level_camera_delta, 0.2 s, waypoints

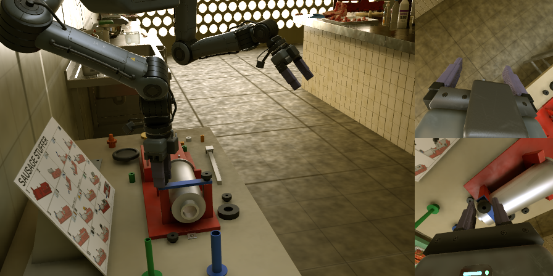R -135 498 985, 0 100 0, 24 0 97, 39. L 307 354 1397, 57 77 -30, -57 10 -81, 94. Base. Camera 643, -1 37 93, 100 4 0

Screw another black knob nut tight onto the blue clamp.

R500500500499446499500 L500500500 B500500500
